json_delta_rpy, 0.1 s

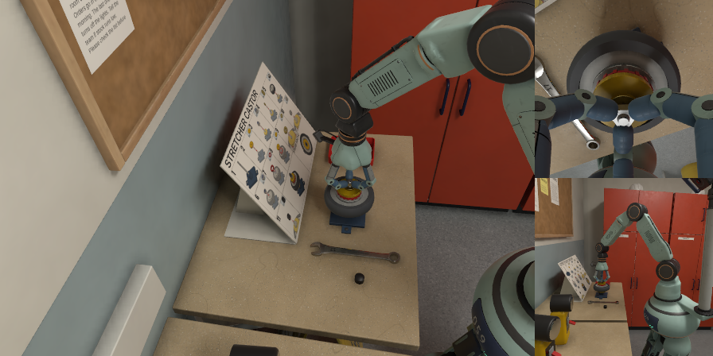R 281 -369 113, 0 -1 -100, -97 -24 0, 12, tips 0 -14 132, 13 6 131, -12 6 131. Base. Camera 499 322 886, -2 -70 -71, -98 14 -11

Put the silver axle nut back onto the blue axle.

{"arm": {"rotation": {"roll": 0.1, "pitch": 0.2, "yaw": -11.4}, "grip": 0.00}}
